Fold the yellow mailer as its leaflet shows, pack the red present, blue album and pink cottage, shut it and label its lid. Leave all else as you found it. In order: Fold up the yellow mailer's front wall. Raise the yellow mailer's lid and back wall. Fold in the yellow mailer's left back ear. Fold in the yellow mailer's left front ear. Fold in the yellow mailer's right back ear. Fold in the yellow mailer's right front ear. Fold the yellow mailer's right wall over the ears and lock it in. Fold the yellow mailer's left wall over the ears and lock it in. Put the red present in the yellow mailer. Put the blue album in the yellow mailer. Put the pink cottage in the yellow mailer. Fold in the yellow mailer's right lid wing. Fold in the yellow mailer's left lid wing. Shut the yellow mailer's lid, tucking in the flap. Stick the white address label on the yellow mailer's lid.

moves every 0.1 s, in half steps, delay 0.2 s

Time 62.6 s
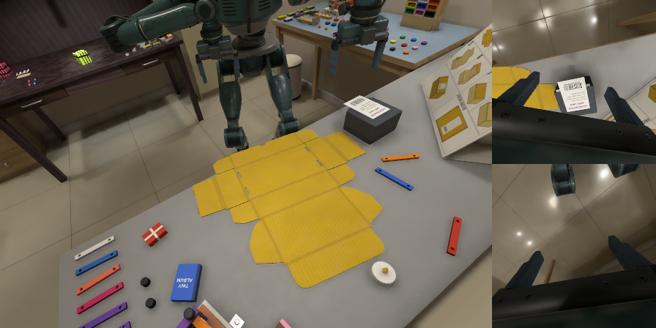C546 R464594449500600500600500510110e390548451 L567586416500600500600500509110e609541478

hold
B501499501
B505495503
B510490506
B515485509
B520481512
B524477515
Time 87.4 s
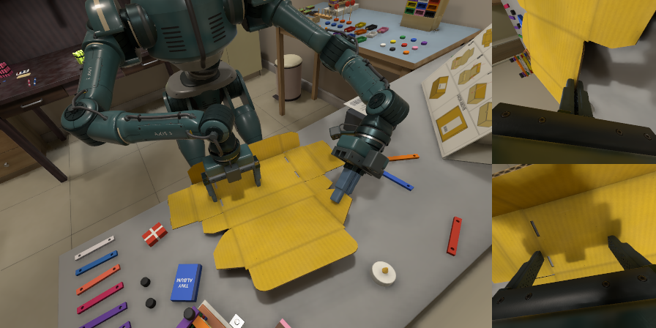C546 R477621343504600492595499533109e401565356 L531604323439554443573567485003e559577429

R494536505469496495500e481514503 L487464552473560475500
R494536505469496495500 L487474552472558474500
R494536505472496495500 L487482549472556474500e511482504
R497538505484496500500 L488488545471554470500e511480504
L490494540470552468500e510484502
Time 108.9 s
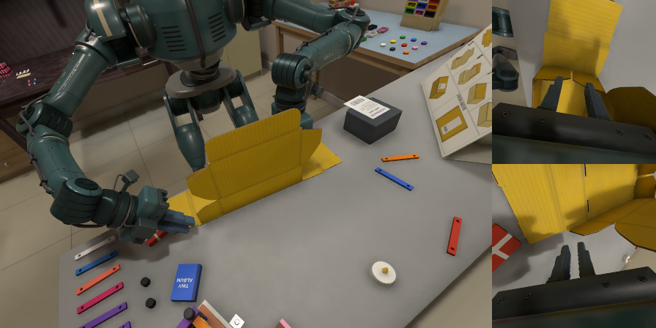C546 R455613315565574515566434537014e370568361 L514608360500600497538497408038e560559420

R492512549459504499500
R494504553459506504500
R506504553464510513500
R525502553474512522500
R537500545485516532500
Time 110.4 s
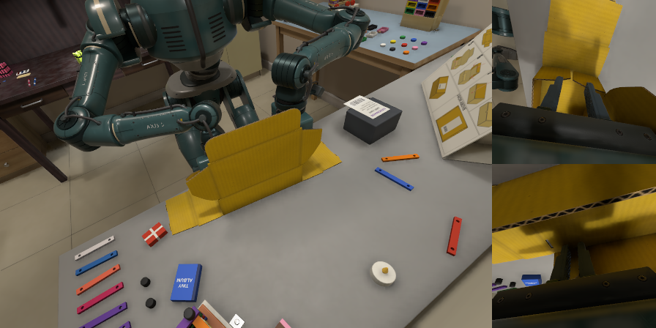C546 R477618334517589458593500538014e393570358 L514608360500600497539497408038e560559420

hold
R500502497
R491492514504500502500
R475480532511500504500
R459460541519500507500e472474492
R446444539524500509500
R438436530528500510500
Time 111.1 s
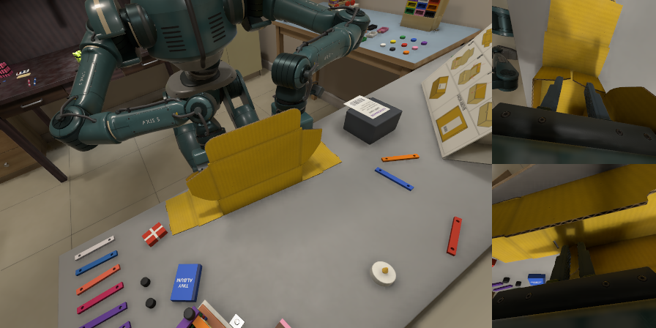C546 R471613340514592464593500538014e389567357 L514608360500600497539497408038e560559420

R433440524528500510500
R425466533525500510500
R419496547522500510500
R420520546518500508500
R428538536512500505500
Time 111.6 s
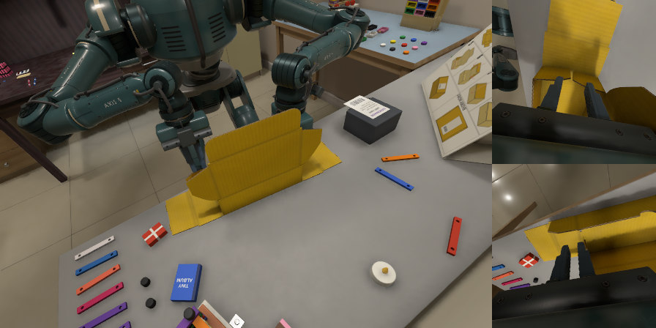C546 R452600351506599485593500538014e375561357 L514608360500600497539497408038e560559420

R455568515
R481588493500500500500e473524521
R503570470
R520536456501500502500
R536516453505500503500
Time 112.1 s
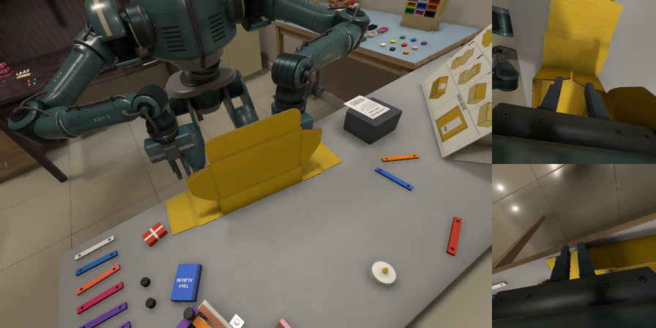C546 R442617352504599489593500538014e365566363 L514608360500600497539497408038e560559420

R547506456508500503500
R556502467512500505500
R563500477514500507500
R564502492512500505500
R563502506511500504500
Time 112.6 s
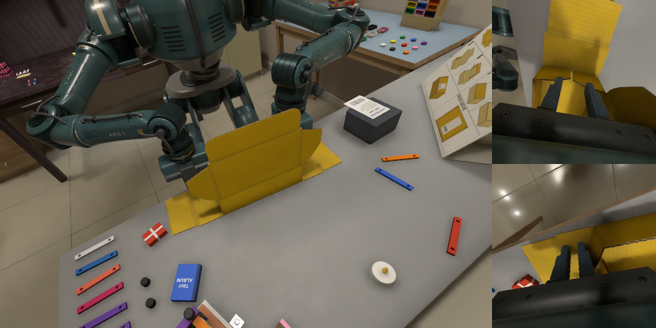C546 R454618343500600498592501538013e381568358 L514608360500600497539497408038e560559420

R561502524507500502500
R547504539504500502500
R529506546e524504500
R514504543
R507502526
